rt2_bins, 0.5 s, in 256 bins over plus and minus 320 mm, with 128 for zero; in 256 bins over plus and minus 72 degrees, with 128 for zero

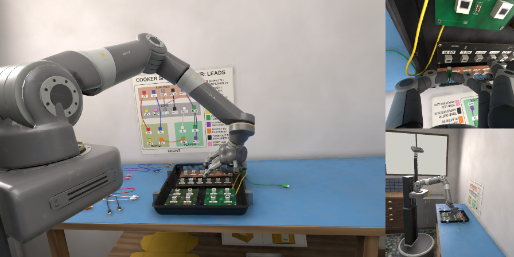R 699 -93 61, 39 39 -83, -47 86 19, 4, tips 0 -15 158, 30 95 176, 0 12 161, -30 95 176. Base. Camera -128 -424 437, 85 50 -19, 49 -87 -8

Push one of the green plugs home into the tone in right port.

0 128 127 122 130 129 129 255 128 128 128 128 128 128 128 128 128 128 128 128 128 128 128
